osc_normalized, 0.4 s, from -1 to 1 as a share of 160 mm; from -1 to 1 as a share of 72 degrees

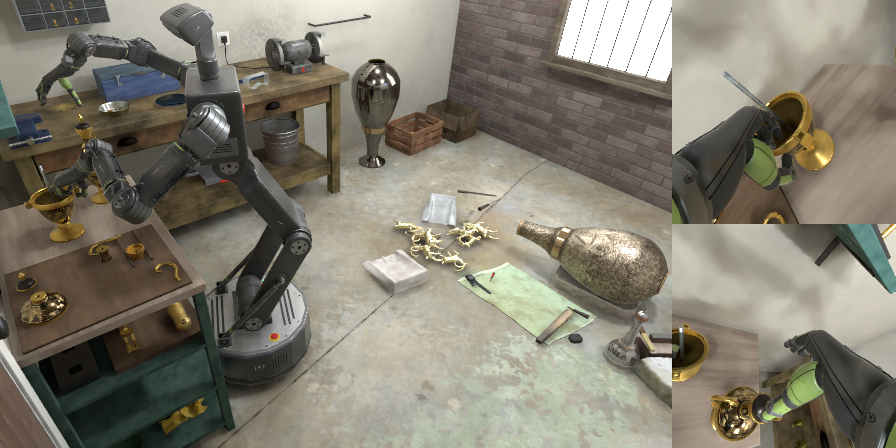R 537 -180 1207, 9 -1 -100, 99 -10 9, 96, tips 15 -12 123, 21 106 124, 4 106 125, -13 107 122, -28 104 102. L 543 23 942, 18 -1 -98, -98 -1 -18, 13, tips 18 -27 107, 17 -67 108, 6 -43 71, -10 -41 61, -22 -39 56. Base. Camera -20 1547 1785, -19 -79 -58, -97 24 0

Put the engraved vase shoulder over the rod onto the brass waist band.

[0.000, 0.000, 0.000, 0.000, 0.000, 0.000, -1.00, 0.000, 0.000, 0.000, 0.000, 0.000, 0.000, 0.000, 0.000, 0.000, 0.000, 0.000, 0.000, 0.000, 0.000, 0.000, -0.004, -0.001, 0.143, 0.000, 0.000, 0.000, 0.76, -0.001, -0.007, 0.000, 0.000, 0.006, -0.001, 0.000, 0.001, 0.006, 0.000, 0.001, 0.016, -0.001, -0.002, 0.007, 0.000, 0.000, 0.000]
